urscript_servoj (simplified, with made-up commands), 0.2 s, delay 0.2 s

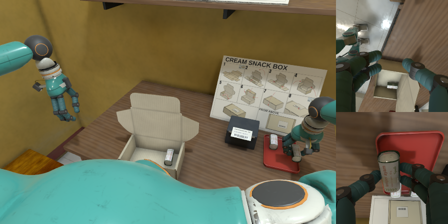R joints 71 89 -83 92 90 -54 -57, 484 -490 70, 23 -4 -97, 21 98 1, 27, tips 0 -25 145, 12 19 147, -12 20 146. L joints 83 82 -62 102 106 -89 -139, 447 301 232, -1 -14 -99, 100 0 -1, 32, tips 0 25 145, 12 -24 146, -12 -24 146. Torso joints 479. Base. Camera -119 -118 676, 80 12 -59, 12 -99 -4
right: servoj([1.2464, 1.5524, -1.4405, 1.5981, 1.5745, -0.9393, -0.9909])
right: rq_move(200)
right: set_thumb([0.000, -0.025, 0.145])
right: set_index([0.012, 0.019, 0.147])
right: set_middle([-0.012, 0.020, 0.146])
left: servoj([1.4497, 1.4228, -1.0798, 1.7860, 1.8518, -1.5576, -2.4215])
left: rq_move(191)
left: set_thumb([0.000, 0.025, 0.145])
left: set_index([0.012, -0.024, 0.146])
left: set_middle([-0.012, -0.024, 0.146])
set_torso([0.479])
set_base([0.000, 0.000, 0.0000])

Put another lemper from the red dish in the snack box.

right: servoj([1.3012, 1.6044, -1.3962, 1.6336, 1.6099, -1.0450, -1.0058])
right: rq_move(231)
right: set_thumb([0.000, -0.019, 0.143])
right: set_index([0.012, 0.014, 0.145])
right: set_middle([-0.012, 0.016, 0.145])
left: servoj([1.4486, 1.4216, -1.0807, 1.7850, 1.8513, -1.5571, -2.4218])
left: rq_move(189)
set_base([0.000, 0.000, -0.0002])
